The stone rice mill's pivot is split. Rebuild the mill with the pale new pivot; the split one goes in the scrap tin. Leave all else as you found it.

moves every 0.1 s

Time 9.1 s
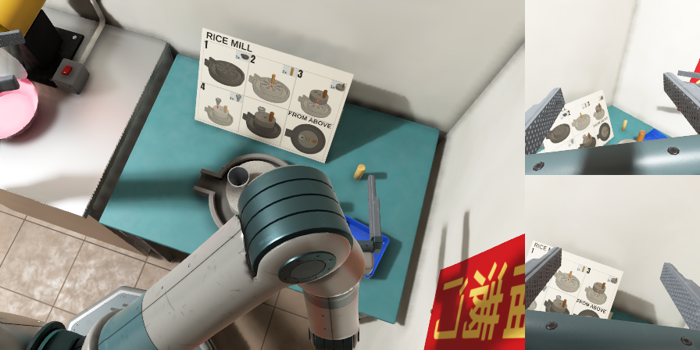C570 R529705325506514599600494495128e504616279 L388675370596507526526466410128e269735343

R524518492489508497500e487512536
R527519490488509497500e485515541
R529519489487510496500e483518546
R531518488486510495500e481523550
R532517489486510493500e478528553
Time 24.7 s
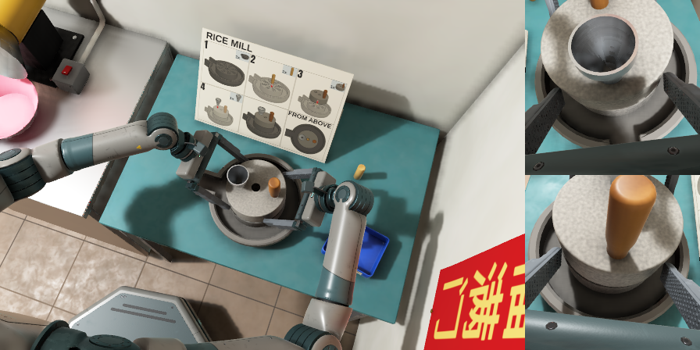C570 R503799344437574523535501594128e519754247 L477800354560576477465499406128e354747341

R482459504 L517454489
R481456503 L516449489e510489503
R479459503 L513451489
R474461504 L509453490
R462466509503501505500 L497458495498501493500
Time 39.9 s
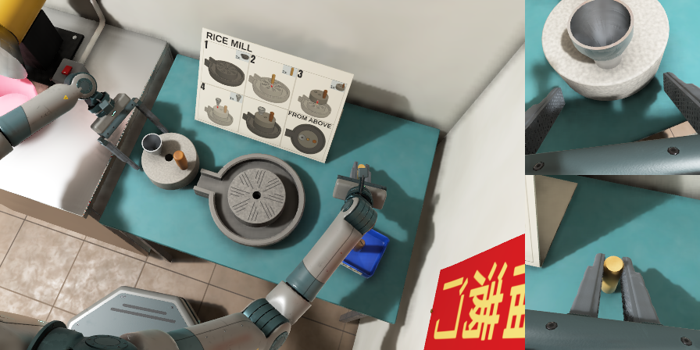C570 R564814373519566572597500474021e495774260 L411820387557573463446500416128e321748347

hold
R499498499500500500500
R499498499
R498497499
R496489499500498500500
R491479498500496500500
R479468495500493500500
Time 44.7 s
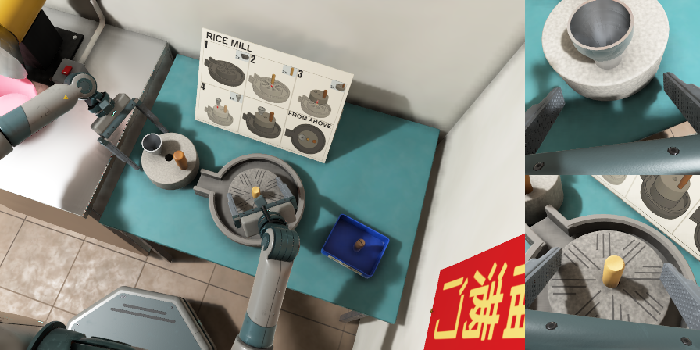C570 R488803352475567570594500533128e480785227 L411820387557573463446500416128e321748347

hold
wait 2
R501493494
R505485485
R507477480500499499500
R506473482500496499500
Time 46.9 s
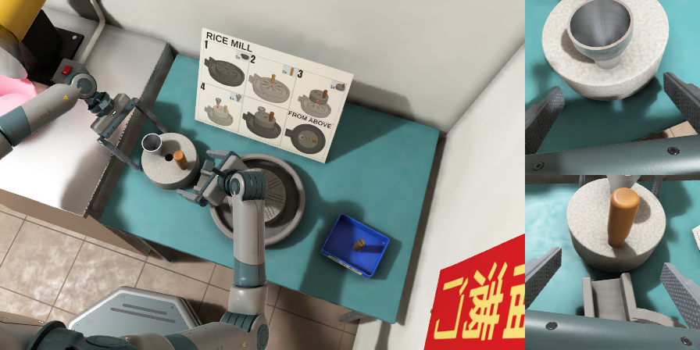C570 R446807365441571538554500584128e484781256 L411820387557573463446500416128e321748347

hold
R497507501 L500499499
R494516503
R490525505 L501499499
R487530507
R485527508 L501499498
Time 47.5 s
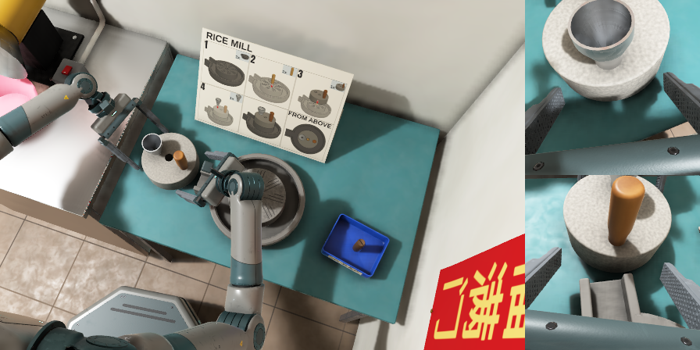C570 R444814366441571538554500584128e481783257 L412820387557573463446500416128e322748347

R484523508 L501499498
R485514509 L504499495
R486507508 L508499493
R486502509 L513498490
R486500508 L515499489
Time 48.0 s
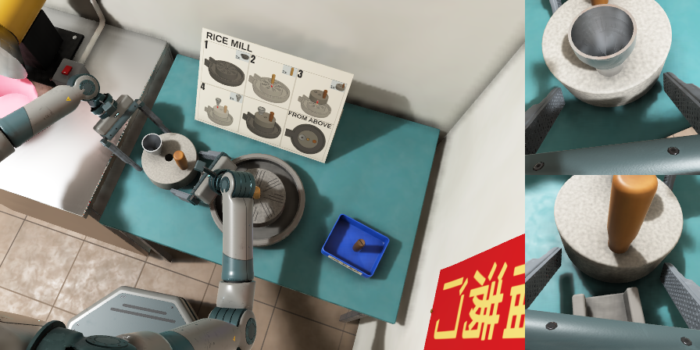C570 R439820369441571538554500584128e476784259 L413820386557573463446500416128e322749347

R486499508 L515499488
R486499508 L516499488
L517499487
hold
hold
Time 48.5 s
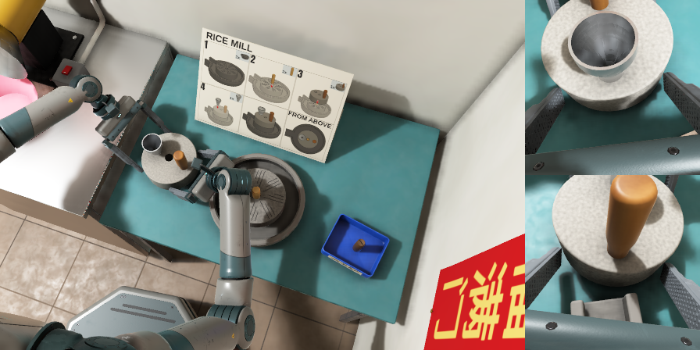C570 R438820370442573537554500584128e476784261 L415820385556575464446500416128e323748347

hold
R485491508 L518491487e507506495
R484483509 L519483486
R484473509 L519472486
R485461509 L520461486
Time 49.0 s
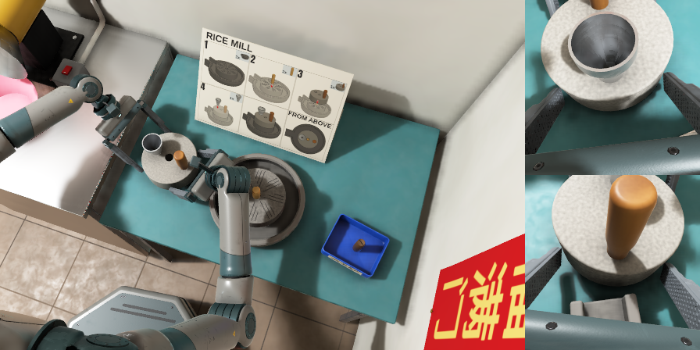C570 R438819370443574536554501584128e476784261 L415819385554576464446499416128e321749347

R487449507504500504500 L522450484
R491443505 L526445482498500494500
R500442502505499505500 L534443478497499494500
R508442499505498506500 L542444475497498494500
R518446495504497506500 L552447471497497494500
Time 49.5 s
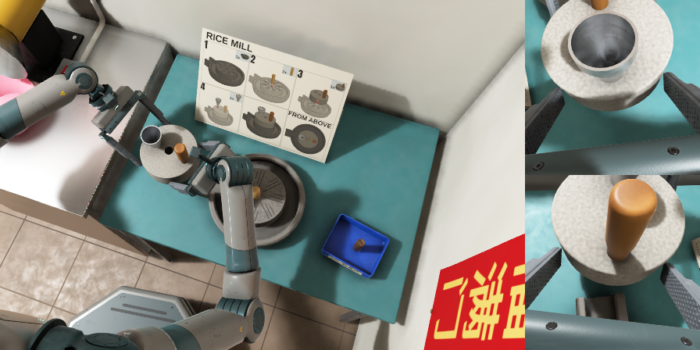C570 R442803369444575535553500585128e482780264 L418803384554577466447499415128e317744350

R524450491504496506500 L558451467497497494500
R529455488504496506500 L562455464497496493500
R531460486505496506500 L564459462498496493500
R533465485505495506500 L566463462498496493500
R534469484504495505500 L567466461498496493500
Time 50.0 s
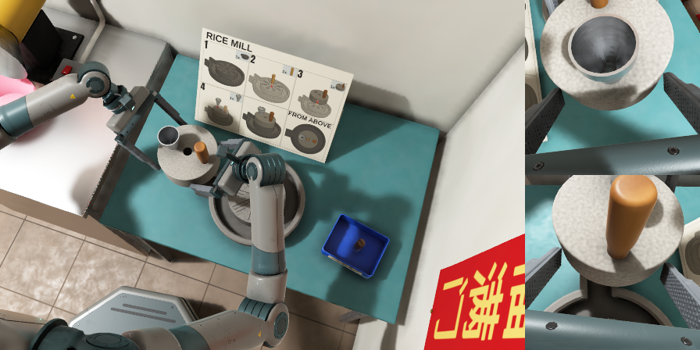C570 R459790363441574532548500588128e495773262 L435790376556577469452499412128e324741352

R535473482504495505500 L568470460497495493500
R536476481503495505500 L569472460497495493500
R536479481503495505500 L570475459498495493500
R537483480503494505500 L570476459498495493500e548504487
R537486480504494505500e521483487 L570479459498495492500
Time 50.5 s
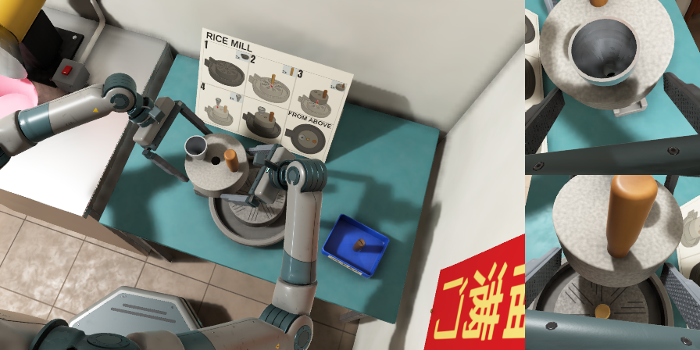C570 R479783354439574528542501591128e507765257 L454785366557577473458499409128e336740351

R536489479503494505500e525477484 L570482459498495492500
R533493480503494505500e523478484 L567485460498495492500
R529497481503495505500 L562488462498495492500
R519503485503496505500 L553493467498496492500
R509506489503496505500 L543496472498497492500
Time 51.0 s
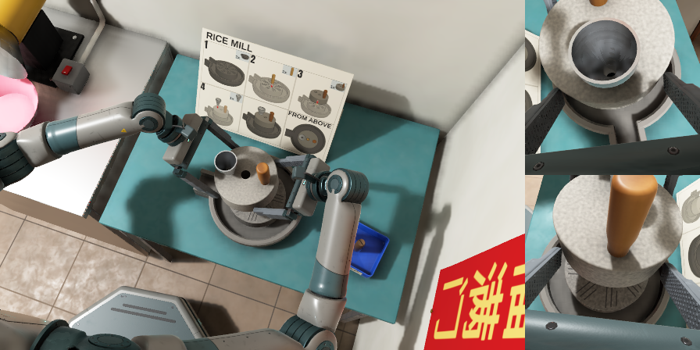C570 R498783346437574524536501593128e517756250 L472785356559577477464499407128e351740346

R498504495 L532495479
L524491483
hold
hold
hold
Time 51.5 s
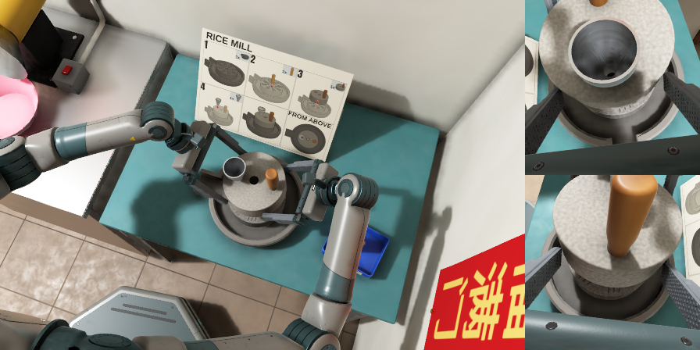C570 R502786344437574523535500594128e518755248 L476787353559577477465499406128e354741345

R483499502 L518488487
R484503501 L519490487
R483507501 L519494487
R483508502 L518497487
R482509502 L517499488
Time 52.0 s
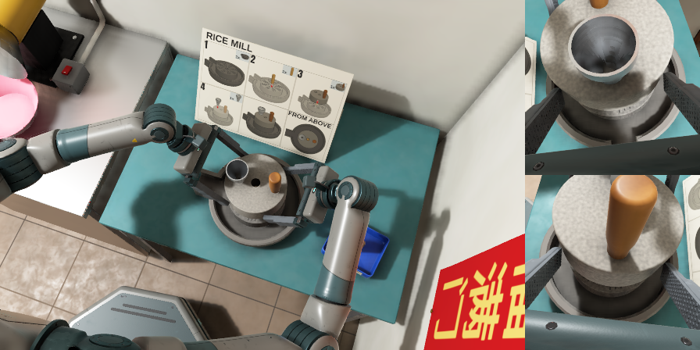C570 R503790343437574523535501594128e517756248 L477790353559577477465499406128e354742344

R481507503 L517500488
R481504503
L517492488
hold
R482494503
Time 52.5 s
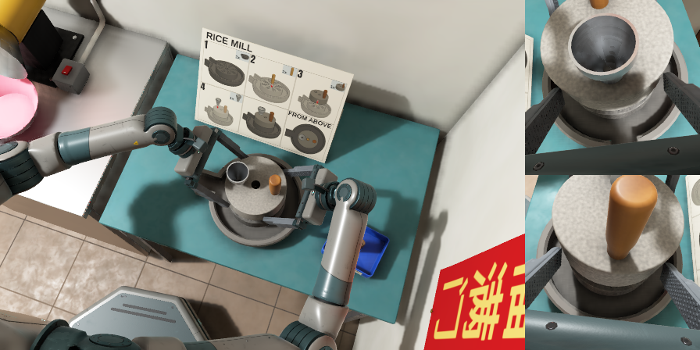C570 R503793343437574523535500594128e516757247 L477793353560577477465499406128e354744343

hold
hold
R482499504 L517493489
R482506504 L517501489
R481513504 L516508489
R481516504 L516511489
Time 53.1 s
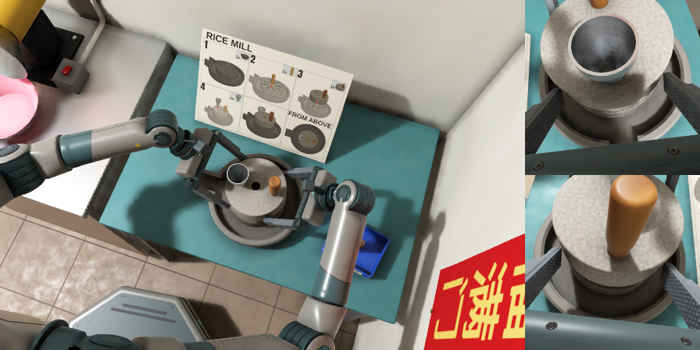C570 R503797343437574523535501594128e516758247 L477797353560577477465499406128e354745342

R481515504 L516510489
R481512504 L517508489
R481506503 L517502489
L516498489
hold
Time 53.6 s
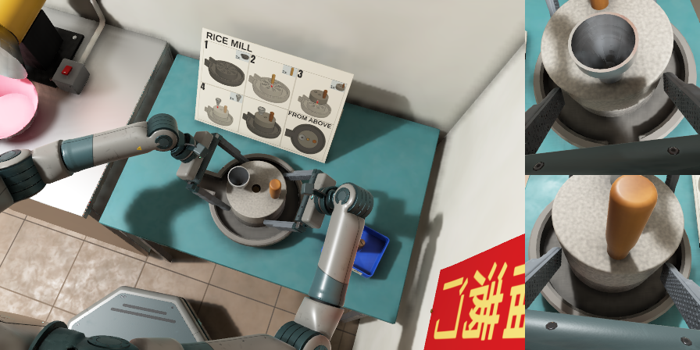C570 R503801343437574524535500594128e514759248 L477801353561575477465500406128e355747340

R481500504
hold
hold
R487499503 L510498492
R494499502 L504499496
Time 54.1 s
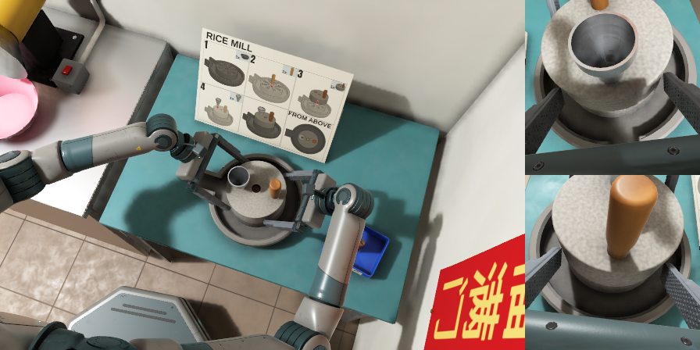C570 R503801343436573524535500594128e514759248 L477801353562575476465500406128e355748340

R502499499 L496499499
R510498496 L488497502
R519491492 L479491505
R526482489 L472483509
R527470488 L469471510
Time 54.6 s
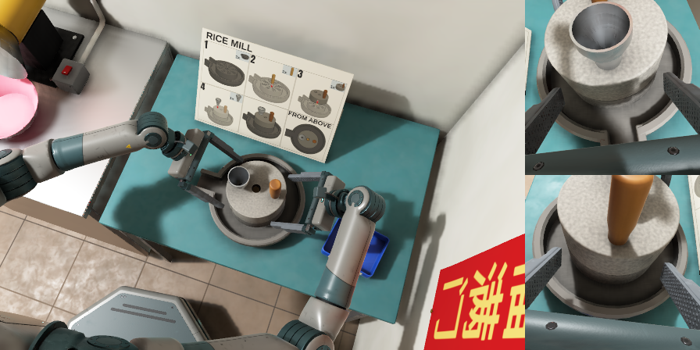C570 R508799342433571524534500594128e516758248 L472798355564573476466500406128e349749341

R526461489 L471462510
R524454490e523471497 L474455509e477487516
R521452491e524468496 L477452508
R517454492e522469496 L481455505
R512460494e519472497 L485460503
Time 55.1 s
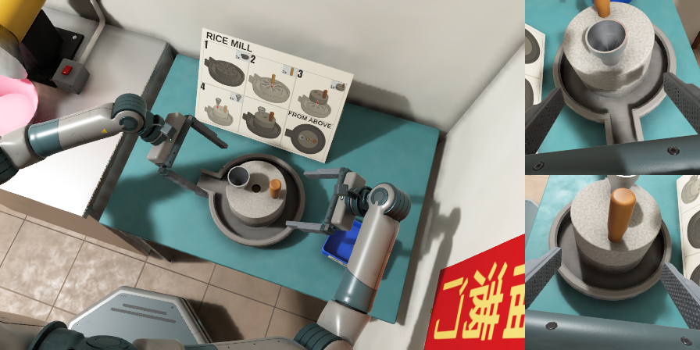C570 R517783338434571524534500594128e524747246 L463782358565573477466500406128e339745347

R507471496 L490472502
hold
hold
hold
L499498499
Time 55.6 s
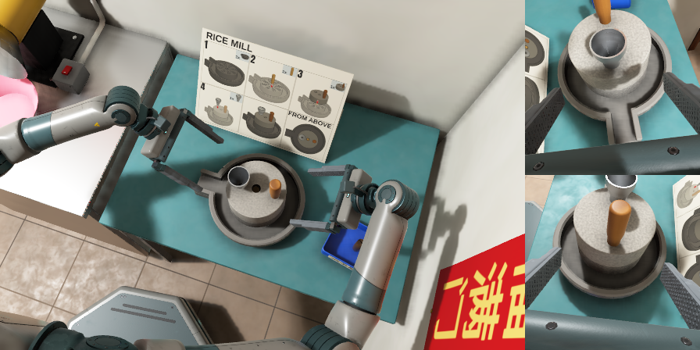C570 R519777338434571524534500594128e527743245 L461777359564573476465500406128e337742350

hold
hold
hold
hold
hold
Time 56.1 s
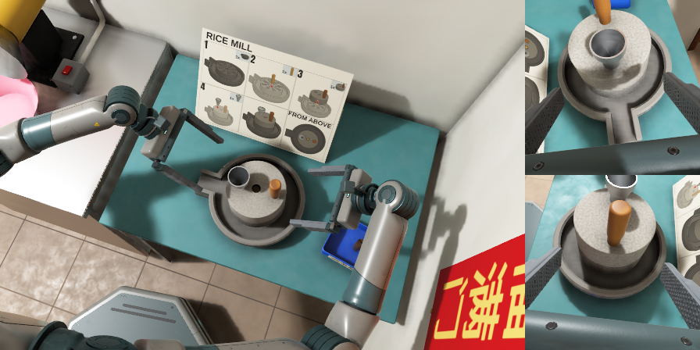C570 R519777338433571524534500594128e527743245 L461777359564573476465500406128e337742350

done
